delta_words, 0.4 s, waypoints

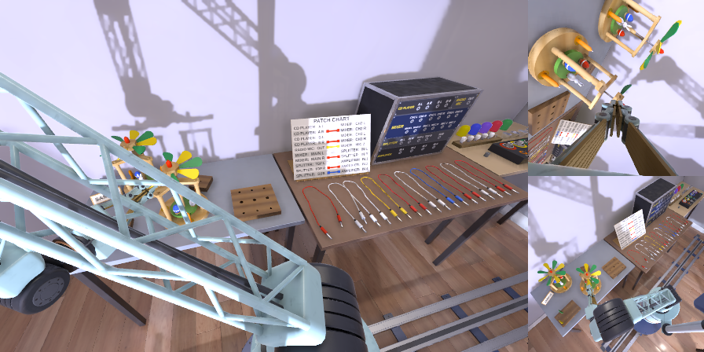R -387 470 501, 24 12 96, -45 -87 21, 1. Base. Camera 722, 0 64 77, 100 0 0

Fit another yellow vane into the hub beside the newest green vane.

R right 10 near 2 ccw 5 close 1 B500500500
